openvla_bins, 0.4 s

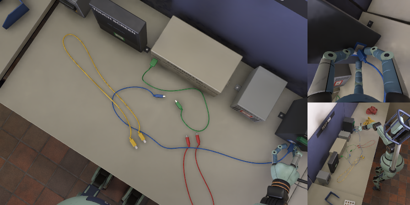R 516 175 1114, 47 -72 51, -26 44 86, 31, tips 0 -22 147, 21 12 146, -21 12 146. Base. Camera 1184, 0 -11 -99

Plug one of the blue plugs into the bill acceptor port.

122 138 133 177 158 125 51 128 129 128 127 128 128 130 127 128 128 128 128
